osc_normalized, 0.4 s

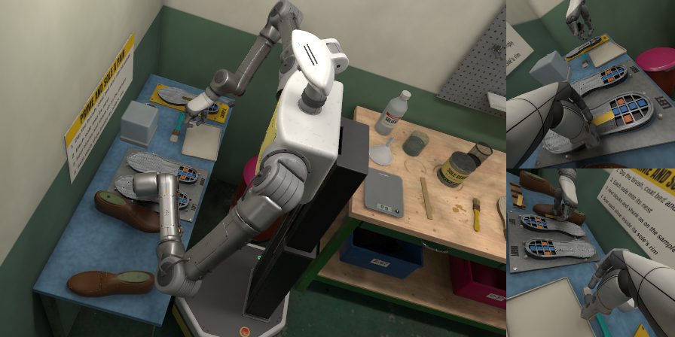R 394 -329 103, 0 1 -100, 77 64 0, 4, tips 17 36 122, 19 65 124, 7 47 80, -11 43 71. L 439 10 44, -11 0 -99, -24 97 2, 0, tips 18 -40 123, 19 -64 124, 7 -47 73, -11 -44 65. Base. Camera 231 931 1439, -7 -64 -76, -95 -18 24

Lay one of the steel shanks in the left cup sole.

[0.000, -0.002, 0.000, 0.000, 0.000, 0.000, 0.92, 0.000, 0.000, 0.000, 0.000, 0.000, 0.000, 0.000, 0.000, 0.000, 0.000, 0.000, 0.000, 0.034, -0.083, -0.151, 0.014, 0.011, -0.125, 1.00, 0.000, 0.000, 0.000, 0.000, 0.000, 0.000, 0.000, 0.000, 0.000, 0.000, 0.000, 0.000, 0.000, 0.000, 0.000]
